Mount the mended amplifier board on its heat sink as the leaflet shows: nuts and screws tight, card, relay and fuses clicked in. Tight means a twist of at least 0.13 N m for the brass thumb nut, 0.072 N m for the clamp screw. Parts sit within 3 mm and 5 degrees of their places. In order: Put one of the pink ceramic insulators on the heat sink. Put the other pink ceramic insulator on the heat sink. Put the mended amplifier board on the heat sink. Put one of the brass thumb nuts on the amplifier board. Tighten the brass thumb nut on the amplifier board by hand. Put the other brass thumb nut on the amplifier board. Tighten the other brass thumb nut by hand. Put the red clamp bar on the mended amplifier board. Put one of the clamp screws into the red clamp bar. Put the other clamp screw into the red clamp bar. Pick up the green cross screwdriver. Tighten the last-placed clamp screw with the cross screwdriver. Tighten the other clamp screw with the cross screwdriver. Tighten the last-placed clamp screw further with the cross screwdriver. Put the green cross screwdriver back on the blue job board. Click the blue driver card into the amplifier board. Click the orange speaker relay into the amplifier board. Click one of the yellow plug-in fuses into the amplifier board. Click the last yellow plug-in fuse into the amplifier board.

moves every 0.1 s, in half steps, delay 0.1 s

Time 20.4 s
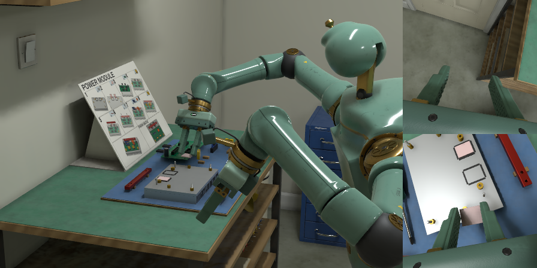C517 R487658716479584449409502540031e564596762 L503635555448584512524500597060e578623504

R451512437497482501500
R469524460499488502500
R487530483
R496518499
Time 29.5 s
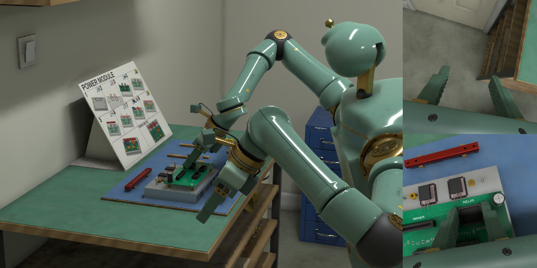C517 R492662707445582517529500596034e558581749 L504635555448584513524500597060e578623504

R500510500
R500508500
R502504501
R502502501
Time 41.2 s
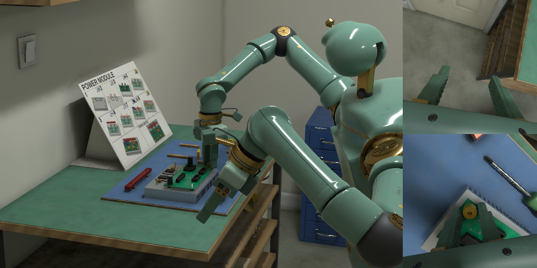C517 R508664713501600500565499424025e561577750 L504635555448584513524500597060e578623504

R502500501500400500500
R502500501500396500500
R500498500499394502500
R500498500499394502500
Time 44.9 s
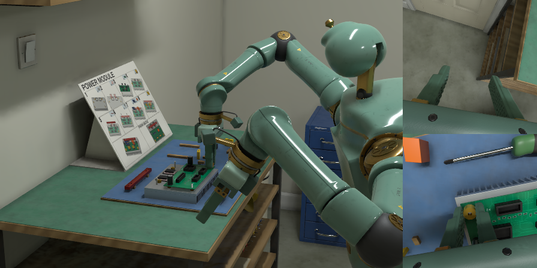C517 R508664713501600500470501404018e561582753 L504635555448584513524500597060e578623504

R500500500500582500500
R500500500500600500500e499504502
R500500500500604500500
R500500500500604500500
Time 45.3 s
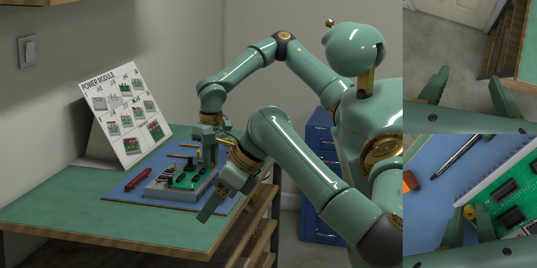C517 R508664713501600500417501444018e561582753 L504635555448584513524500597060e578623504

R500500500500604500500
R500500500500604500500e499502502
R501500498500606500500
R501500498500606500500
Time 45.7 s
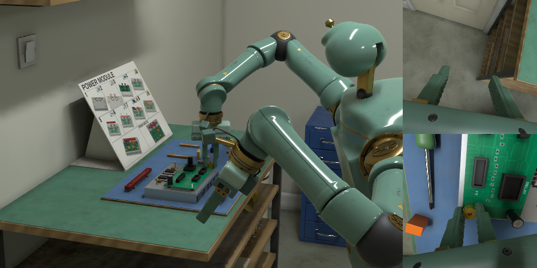C517 R508664713501600500404501527018e561581753 L504635555448584513524500597060e578623504

R500500500500606500500
R500500500500604500500
R500500500500606500500e499504502
R500500500500606500500
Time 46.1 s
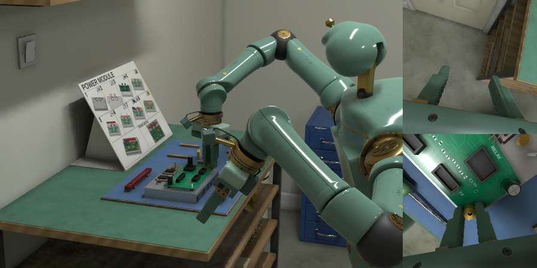C517 R508664713501600500442501581018e561581753 L504635555448584513524500597060e578623504

R500500500500604500500
R500500500500604500500
R500500500498604499500
R500502500498606499500e501502503
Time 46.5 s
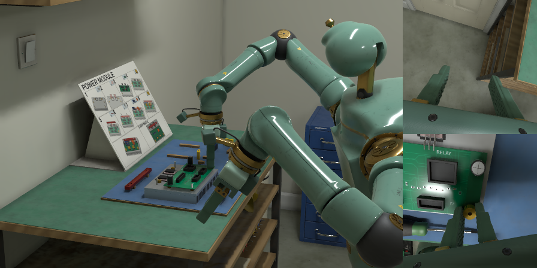C517 R508664713501600499524500597018e561580752 L504635555448584513524500597060e578623504

R500502500500606500500
R500500500500606500500
R500500500500606500500
R502500501500604500500e501502503
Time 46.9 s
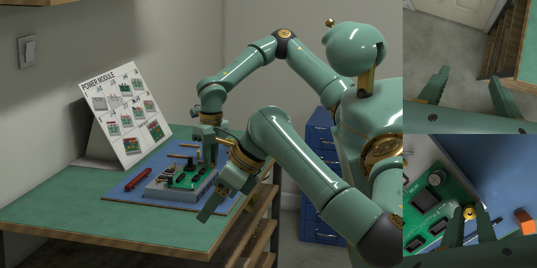C517 R508664713501600500580500560018e561579752 L504635555448584513524500597060e578623504

R502500501500606500500
R502500501500606500500
R500500500500606500500
R500500500501606498500
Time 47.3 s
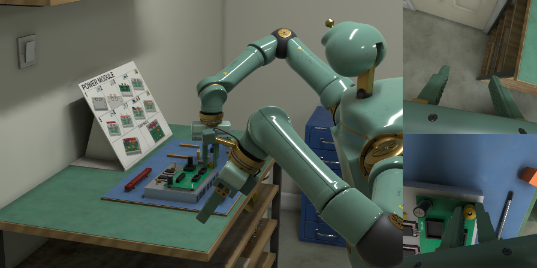C517 R508664713500600500599500486018e561579751 L504635555448584513524500597060e578623504

R502500501501604498500e499498497
R502500501500606500500
R502500501500600500500
R500500500500562500500
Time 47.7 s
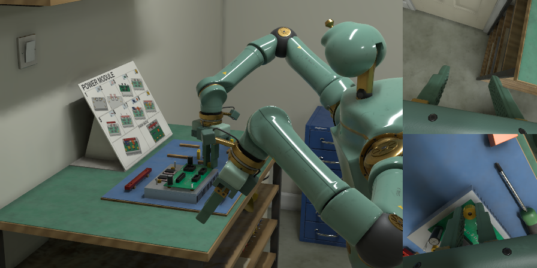C517 R508664713501600500562500422018e561578750 L504635555448584513524500597060e578623504

R500500500500522500500
hold
hold
R502500501500500500510
R502500501500500500507
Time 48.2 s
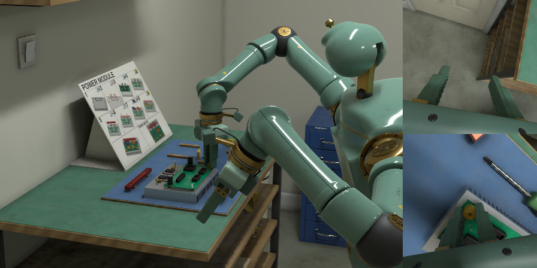C517 R508664713501600500554500416026e561578750 L504635555448584513524500597060e578623504

hold
hold
R500498500500476500500
R500500500500436500500
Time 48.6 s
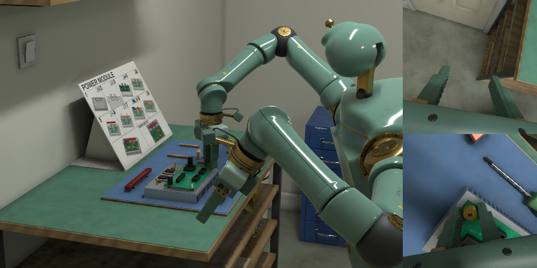C517 R508664713501600500559500419025e561578750 L504635555448584513524500597060e578623504

R500500500500406500500
R502500501500396500500e501510509
R502498501500394500500
R502498501499394502500
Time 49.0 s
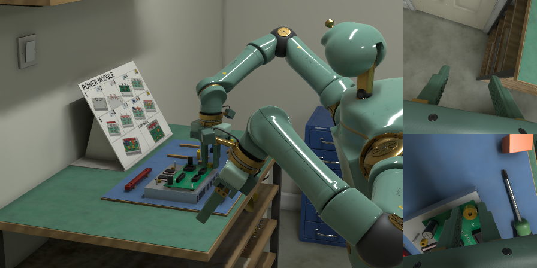C517 R508665713501600500598499479025e561579751 L504635555448584513524500597060e578623504

R501498498499394502500
R500500500500394500500
R500500500500394500500e498510506
R500500500500396500500
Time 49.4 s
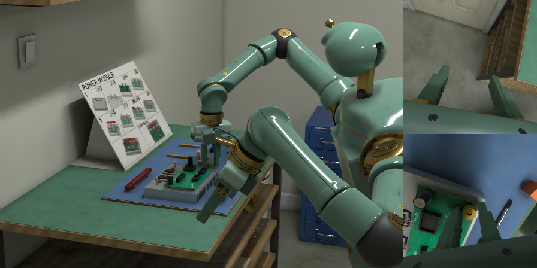C517 R508665713501600500589499546025e561580752 L504635555448584513524500597060e578623504

R502500501500394500500
R502498501500394500500
R500498500499396502500
R500498500499396502500
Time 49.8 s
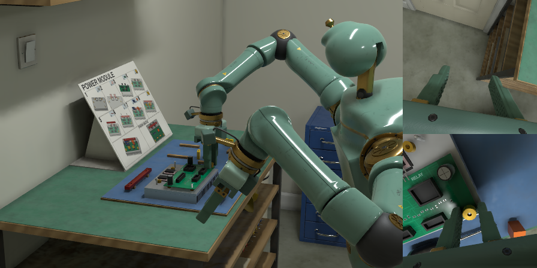C517 R508665713501600500531500595025e561580752 L504635555448584513524500597060e578623504

R503498499500396500500e499504502
R503498499500394500500
R500500500500394500500
R500500500500396500500
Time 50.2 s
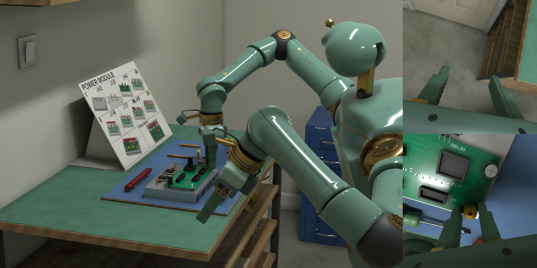C517 R508665713501600500448501585025e561581752 L504635555448584513524500597060e578623504

R503498499500394500500e499504502
R503498499500394500500
R502498501500396500500
R500498500500396500500
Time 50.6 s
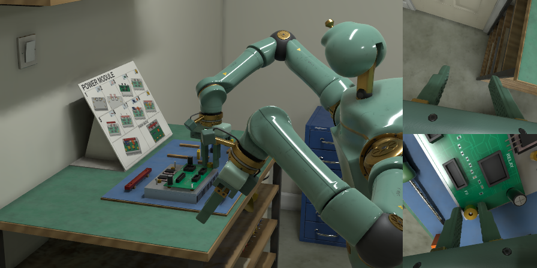C517 R508665712501600500406501533025e561581752 L504635555448584513524500597060e578623504

R500498500500396500500e499506504
R502498501500396500500
R501500503498396499500
R502500501498396499500
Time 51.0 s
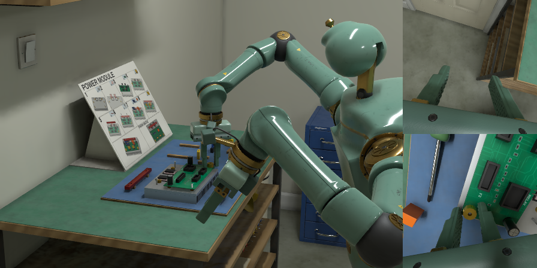C517 R508664713501600500414501450025e561582753 L504635555448584513524500597060e578623504

R500500500500394500500
R502498501500396500500
R502498501500420500500e499504502
R500498500500460500500
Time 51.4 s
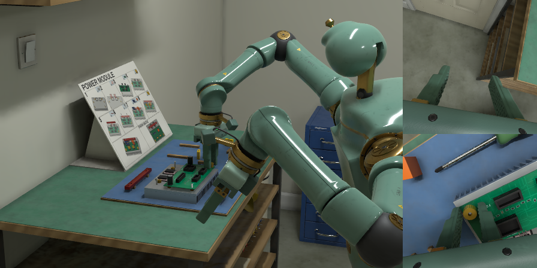C517 R508664713501600500467501405025e561582753 L504635555448584513524500597060e578623504

hold
hold
hold
R502500501500500500484
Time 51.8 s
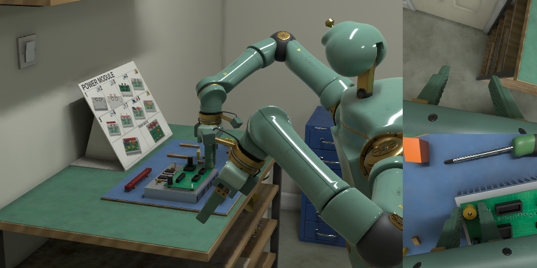C517 R508664713501600500472501404024e561582753 L504635555448584513524500597060e578623504

hold
hold
hold
R502500501500524500500
R502500501500564500500
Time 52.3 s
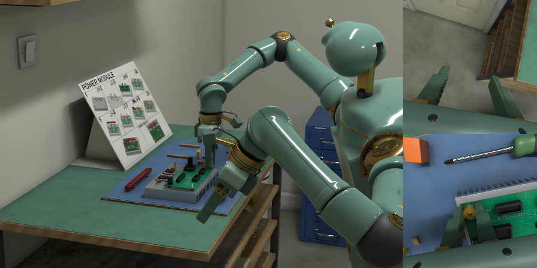C517 R508664713501600500471501404018e561582753 L504635555448584513524500597060e578623504

R502500501500594500500
R500500500500604500500e499504502
R501500498500604500500
R501500498500604500500
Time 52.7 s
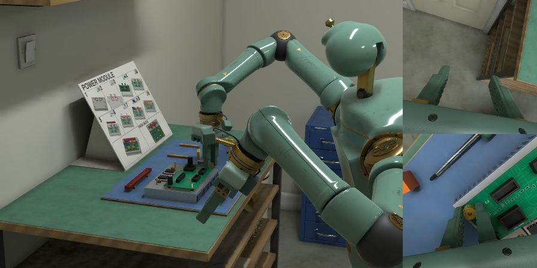C517 R508664713501600500412501452018e561582753 L504635555448584513524500597060e578623504

R501500498500604500500
R503500499500604500500
R503500499500604500500e501502503
R501500498500604500500
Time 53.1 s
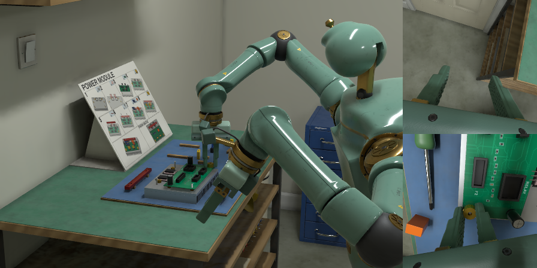C517 R508664713501600500402501518018e561581753 L504635555448584513524500597060e578623504

R501500498500604500500
R500500500500604500500
R500500500500606500500e498502499
R500500500500606500500
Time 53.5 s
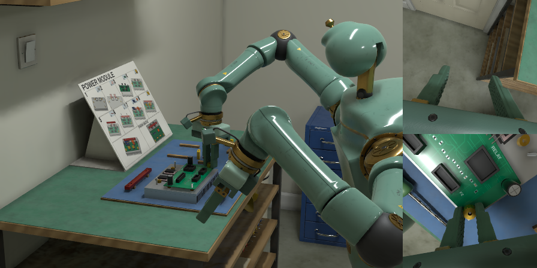C517 R508664713501600500441501581018e561581753 L504635555448584513524500597060e578623504

R500500500498606499500
R500500500498604499500
R500500500500604500500e500500500
R500500500500606500500
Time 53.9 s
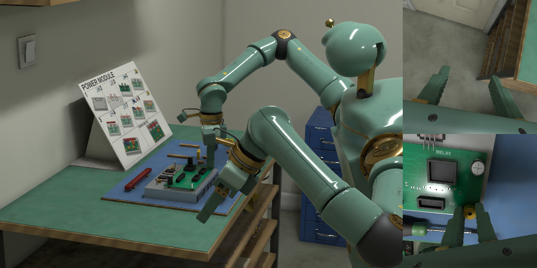C517 R508664713501600500515500599018e561580752 L504635555448584513524500597060e578623504

R500500500498606499500
R500500500498604499500
R500500500500606500500e500500500
R502500501500606500500
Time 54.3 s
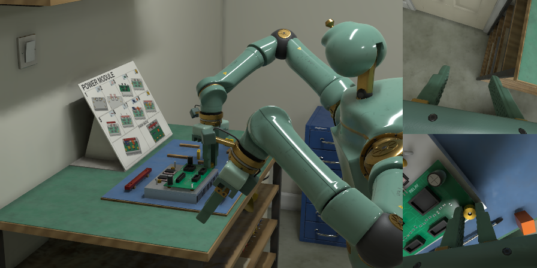C517 R508665713500600499580500560018e561580752 L504635555448584513524500597060e578623504

R502500501500604500500
R502500501501604498500
R502500501501606498500e497498497
R500500500501606498500
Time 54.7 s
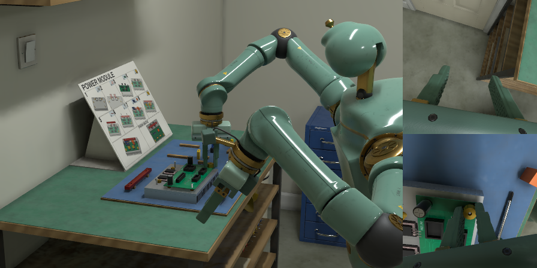C517 R508665713500600500599500487018e561579751 L504635555448584513524500597060e578623504

R500500500500606500500
R500500500502606501500
R500500500502582501500
R500500500500540500500
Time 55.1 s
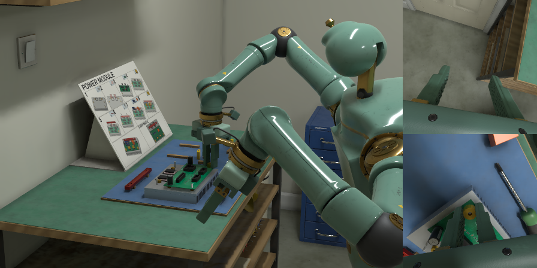C517 R508665713501600501562500422018e561577750 L504635555448584513524500597060e578623504

hold
hold
R500500500500500500510
R500500500500500500507
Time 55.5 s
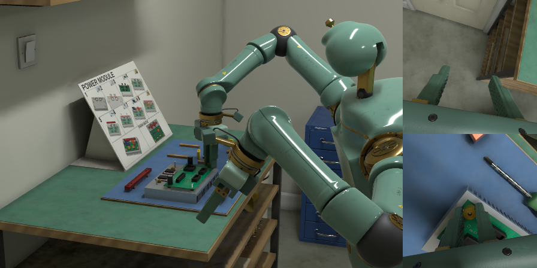C517 R508665713501600501554500416028e561577750 L504635555448584513524500597060e578623504

hold
hold
R502498501500492500500
R502500501500456500500e502508507
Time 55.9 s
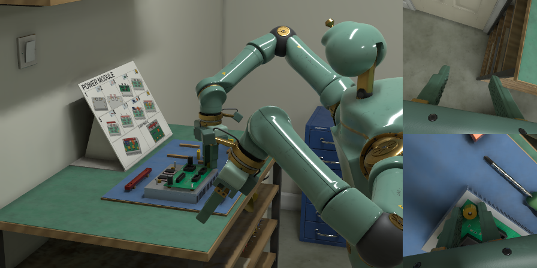C517 R508665713501600501556500417025e560577750 L504635555448584513524500597060e578623504

R502500501500418500500
R502500501498398499500
R502498501497396501500
R502498501499394502500
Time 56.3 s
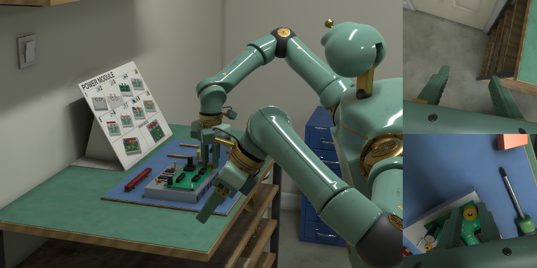C517 R508665713501600500592499461025e561579751 L503635555448584513524500597060e578623504

R500498500500394500500e500508506
R501500498500396500500
R500500500499396502500
R500500500499394502500
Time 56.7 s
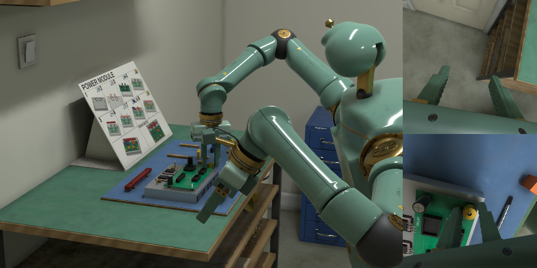C517 R508665713501600499593500537025e561580752 L503635555448584513524500597060e578623504

R500498500500394500500
R500500500500394500500
R502500501500394500500e499506504
R502498501499394502500
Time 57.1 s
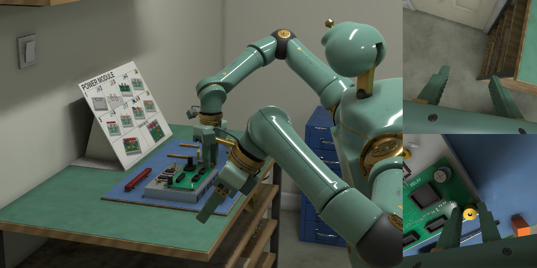C517 R508665713501600499540500592025e561581752 L504635555448584513524500597060e578623504

R500498500499396502500
R501498498502396501500
R503500499502394501500e497506501
R502498501500396500500
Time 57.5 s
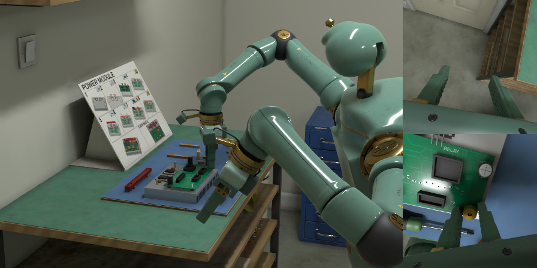C517 R508665712501600500455500590025e561581752 L503635555448584513524500597060e578623504

R502498501500396500500
R500498500500396500500
R501498498500396500500
R502500501500394500500e501506504
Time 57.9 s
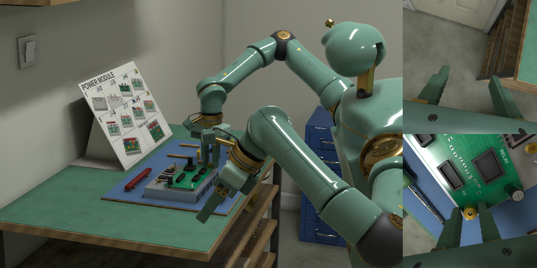C517 R508665712501600500406501533025e561581752 L504635555448584513524500597060e578623504

R502498501500394500500
R502498501498396499500
R502498501500396500500
R502500501500396500500
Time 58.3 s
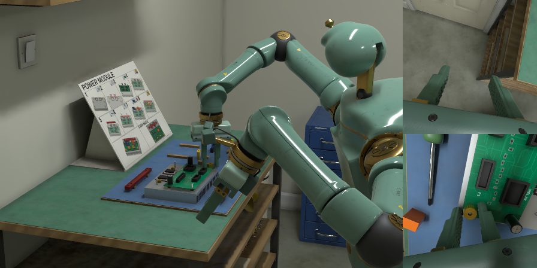C517 R508665713501600500406501467025e561581753 L504635555448584513524500597060e578623504

R500498500500394500500e499504502
R500498500501396498500
R502500501501402498500
R502500501500438500500
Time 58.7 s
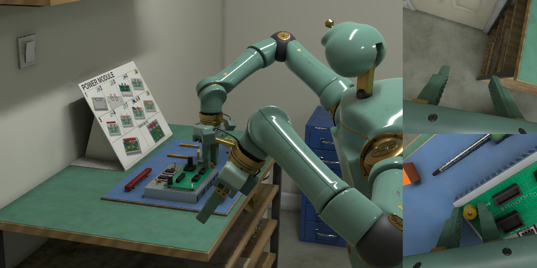C517 R508665713502600501463501407025e561582753 L504635555448584513524500597060e578623504

R500498500500478500500
hold
hold
R502500501500500500485
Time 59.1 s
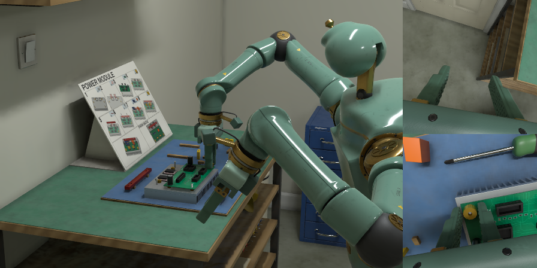C517 R508665713502600501472501404025e560582753 L504635555448584513524500597060e578623504

hold
hold
hold
R502500501500508500500
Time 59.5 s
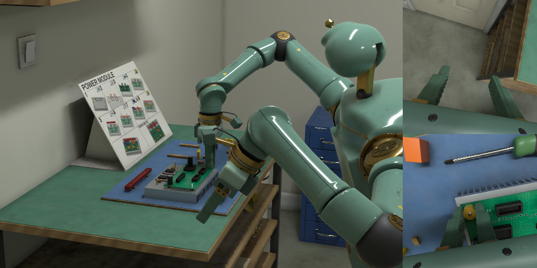C517 R508665713502600501472501404018e561582753 L504635555448584513524500597060e578623504

R502500501500544500500
R502500501500582500500e499504502
R500500500500600500500
R500500500499604502500
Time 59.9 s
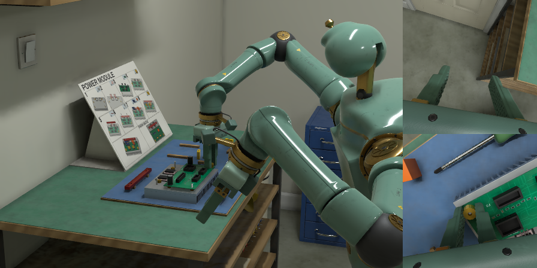C517 R508665713502600500430501429018e561582753 L504635555448584513524500597060e578623504

R501500498501604503500
R503500499500604500500e499504502
R503500499500606500500
R502500501500606500500
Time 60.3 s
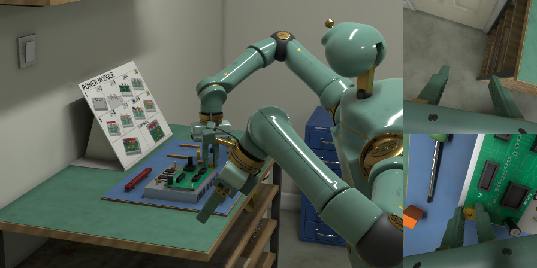C517 R508665712501600500400501508017e561582753 L503635555448584513524500597060e578623504

R502500501500604500500
R502500501500604500500
R502500501500604500500e501502503
R502500501500606500500
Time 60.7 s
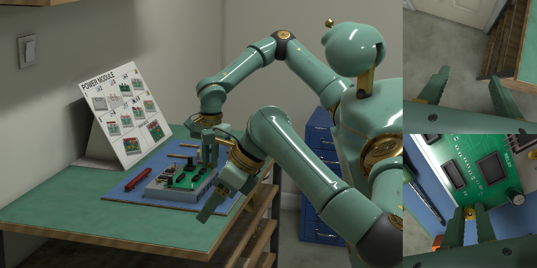C517 R508665712501600500427501568017e561581753 L503635555448584513524500597060e578623504

R502500501500606500500
R502500501500606500500
R502500501500606500500e501502503
R502500501498606499500
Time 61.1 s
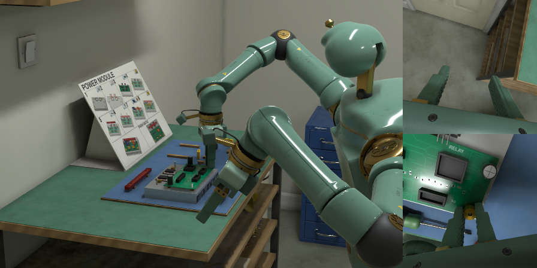C517 R508665713501600500496500600017e561581752 L504635555448584513524500597060e578623504

R502500501498604499500
R502500501500604500500
R502500501500606500500
R503500499500606500500e500500500
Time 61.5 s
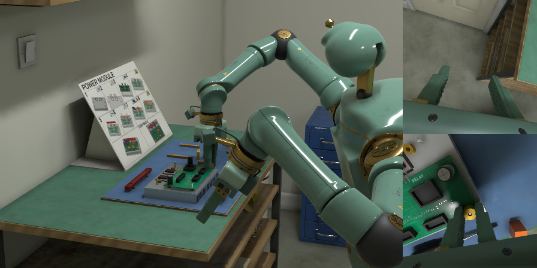C517 R508665713500600500574500567017e561580752 L504635555448584513524500597060e578623504

R503500499499604497500
R503500499499606497500
R503500499500606500500
R503500499500606500500
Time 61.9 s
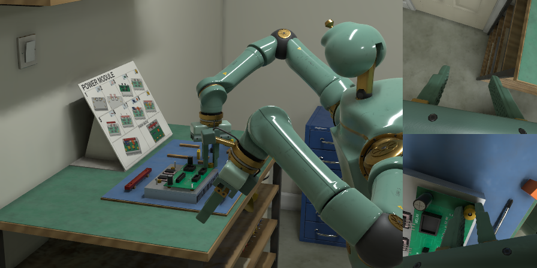C517 R508665713500600500600500496017e561579752 L504635555448584513524500597060e578623504

R503500499501604498500e497498497
R501500498501604498500
R501500498500606500500
R501500498500598500500
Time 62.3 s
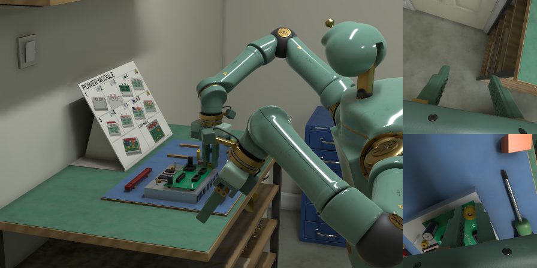C517 R508665713501600500575500434017e561578751 L504635555448584513524500597060e578623504

R501500498500562500500e498502499
R500500500500524500500
hold
hold
